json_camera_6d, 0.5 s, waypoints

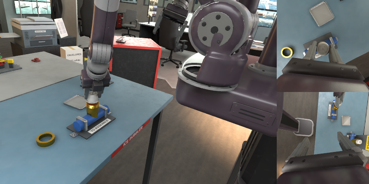R 120 -245 815, -41 91 6, -90 -42 10, 94. L -180 8 742, -29 59 76, 90 -9 42, 42. Base. Camera 490, 11 -89 -44
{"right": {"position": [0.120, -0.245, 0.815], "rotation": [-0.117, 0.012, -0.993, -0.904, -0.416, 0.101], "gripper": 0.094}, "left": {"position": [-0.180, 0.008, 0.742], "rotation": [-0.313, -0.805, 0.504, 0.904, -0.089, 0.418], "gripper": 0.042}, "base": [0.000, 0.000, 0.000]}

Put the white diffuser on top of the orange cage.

{"right": {"position": [0.120, -0.245, 0.815], "rotation": [-0.115, 0.014, -0.993, -0.902, -0.420, 0.099], "gripper": 0.094}, "left": {"position": [-0.181, 0.017, 0.747], "rotation": [-0.318, -0.804, 0.503, 0.902, -0.093, 0.422], "gripper": 0.037}, "base": [0.000, 0.000, 0.000]}
